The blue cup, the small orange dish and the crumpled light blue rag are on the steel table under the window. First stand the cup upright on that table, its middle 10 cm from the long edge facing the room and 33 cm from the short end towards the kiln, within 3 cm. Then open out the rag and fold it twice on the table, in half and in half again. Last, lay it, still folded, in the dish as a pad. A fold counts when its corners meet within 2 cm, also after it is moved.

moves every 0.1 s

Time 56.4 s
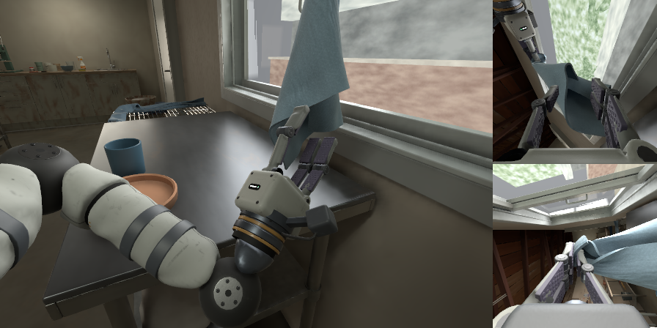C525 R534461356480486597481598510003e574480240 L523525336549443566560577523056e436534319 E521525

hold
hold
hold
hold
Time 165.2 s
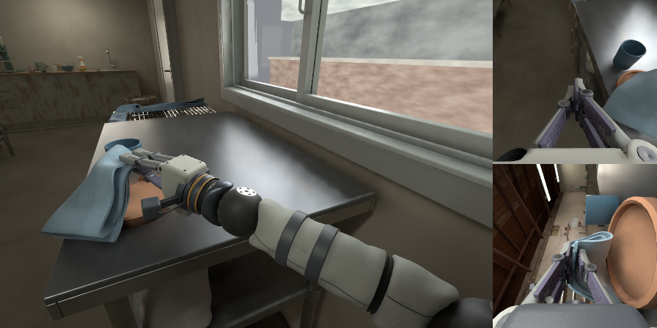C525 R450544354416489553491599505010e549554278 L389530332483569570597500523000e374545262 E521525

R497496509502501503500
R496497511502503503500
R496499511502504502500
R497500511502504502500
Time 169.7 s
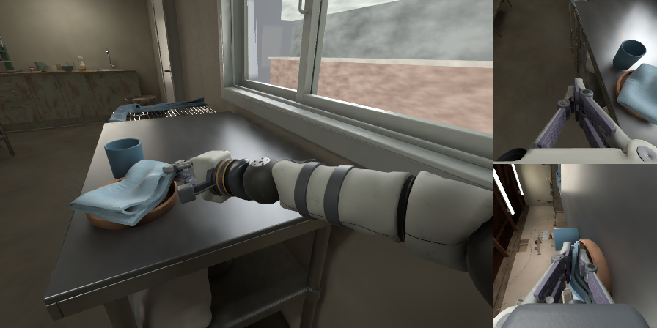C525 R464556366424524561519597485018e549530279 L389530332483569570597500523000e374545262 E521525

hold
hold
R504500497
R507500494
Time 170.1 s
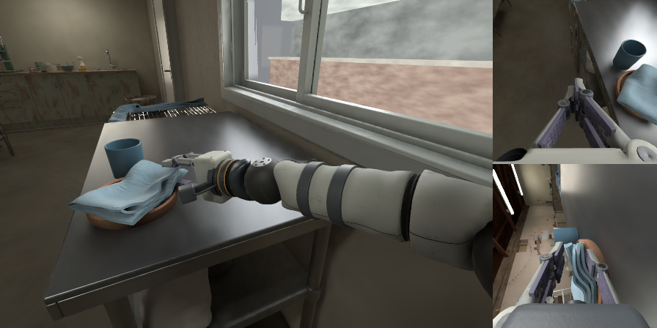C525 R465556366425524561519597485037e550529279 L389530332483569570597500523000e375545262 E521525

R510500493
R509500493
R510500492
R511500492
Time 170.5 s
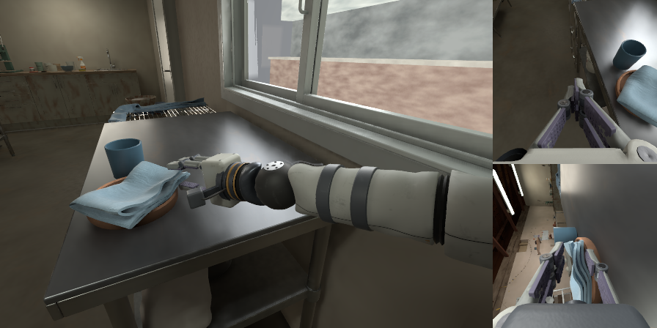C525 R470556362425524561519597485037e558528278 L389530332484569570597500523000e374545262 E521525

R513500490
R514499489
R519493485501499501500
R523487482
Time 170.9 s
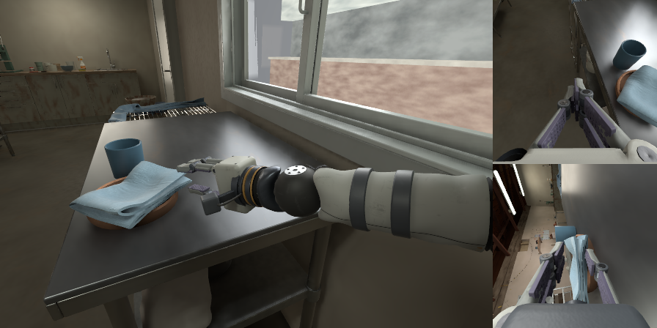C525 R476554357424523561518597486037e566527277 L389530332484569570597500523000e374545262 E521525

R526483480501499501500
R526481480501500501500
R523483482
R518486486500499501500
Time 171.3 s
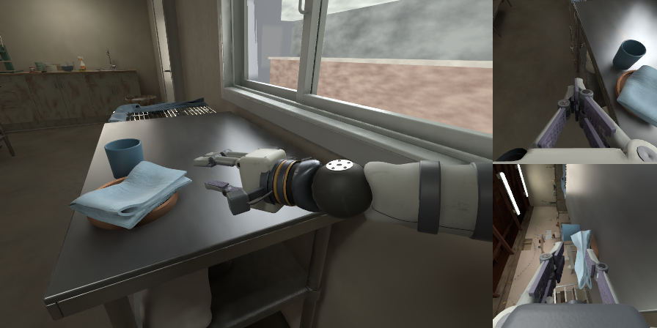C525 R486547349424521562517598487037e579522271 L389530332484569570597500523000e374545262 E521525

R510492492500499501500
hold
hold
hold
hold
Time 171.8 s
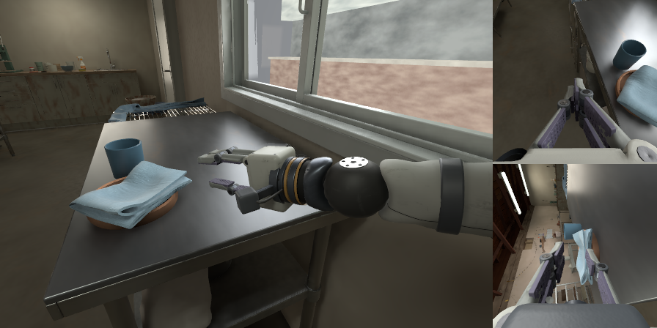C525 R488546347424521561516598487037e582521269 L389530332483569570597500523000e374545262 E521525

R509493494500500500532 L500500500500500500540
R518486487 L500500500500500500540
R525480481 L500500500500500500540
R526479480 L500500500500500500540
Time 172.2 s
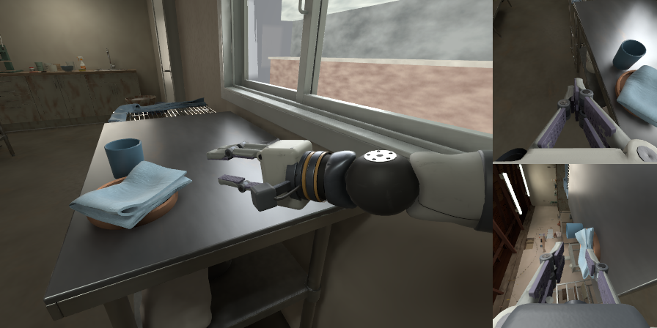C525 R494541343424521561516598487040e588517264 L389530332484569570597500523000e374545262 E521525

R524481482 L500500500500500500540
R519484486 L500500500500500500540
R511491491 L500500500500500500531
hold
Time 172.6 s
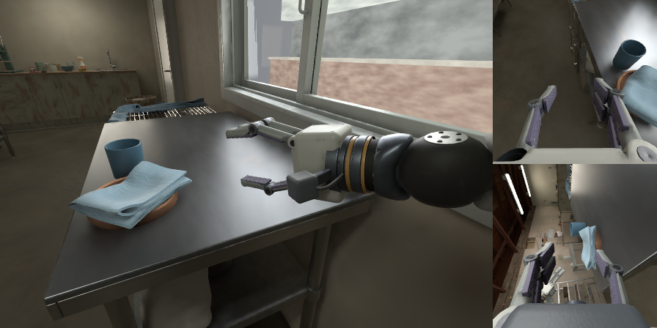C525 R501534337424521561516598487069e594511256 L389530332484569570597500523070e374545262 E521525

L500500500
hold
hold
hold
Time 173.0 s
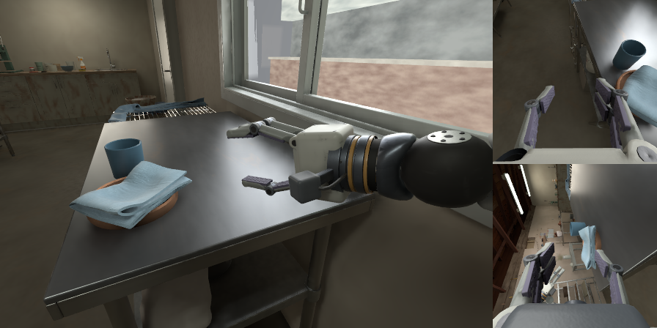C525 R501534337424521561516598487069e594511256 L389530332484569570597500523071e374545262 E521525

hold
hold
hold
hold
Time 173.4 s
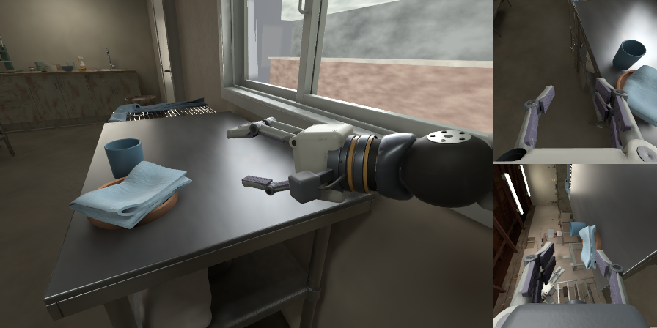C525 R501534337424521561516598487069e594511256 L389530332484569570597500523071e374545262 E521525

done
